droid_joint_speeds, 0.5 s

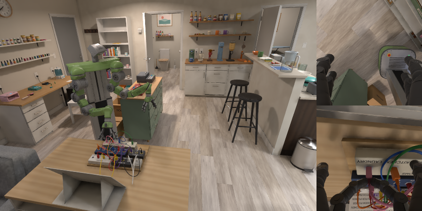R joints -23 -30 59 81 10 -113 5, 483 -150 854, 41 -32 -85, 64 77 1, 126, tips 18 -83 143, 18 82 143, -18 9 144, -18 -10 144. L joints 34 -39 93 64 75 -165 131, 363 385 941, 0 0 -100, 0 -100 0, 126, tips 18 74 147, 18 -74 147, -18 -74 147, -18 74 147. Torso joints 693. Base. Camera 1822 -497 1775, -75 51 -43, 58 81 -4

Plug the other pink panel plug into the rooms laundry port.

[0.00, 0.00, 0.00, 0.00, 0.00, 0.00, 0.00, 0.00, 0.000, -0.004, -0.004, 0.000, 0.000, 0.000, 0.000, 0.005, 0.004, 0.000, -0.007, 0.004, 0.00, 0.00, 0.00, 0.01, 0.00, 0.00, 0.00, 0.00, 0.000, 0.000, 0.000, 0.000, 0.000, 0.000, 0.000, 0.000, 0.000, 0.000, 0.000, 0.000, 0.001, 0.000, 0.000, 0.000]
